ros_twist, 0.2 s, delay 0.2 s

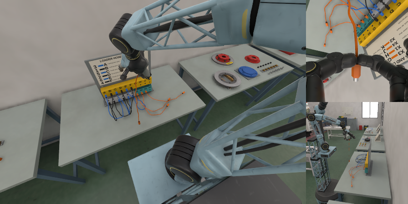R 507 34 520, 43 -20 -88, 77 58 25, 0, tips 0 -12 159, 30 94 177, 0 9 162, -30 93 177. Base. Camera 9 172 914, 57 -25 -78, -41 -91 0

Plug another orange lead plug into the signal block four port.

twist: {linear: {x: 0.052, y: -0.162, z: -0.013}, angular: {x: 0.22, y: 0.19, z: 0.36}}
gripper: {position: 0.000}
thumb: {thumb_x: 0.000, thumb_y: 0.004, thumb_z: -0.005}
index: {index_x: 0.000, index_y: 0.006, index_z: -0.005}
middle: {middle_x: 0.000, middle_y: -0.010, middle_z: -0.005}
ring: {ring_x: 0.000, ring_y: 0.000, ring_z: 0.000}
cmd_vel: {linear: {x: 0.000, y: 0.000}, angular: {z: 0.00}}
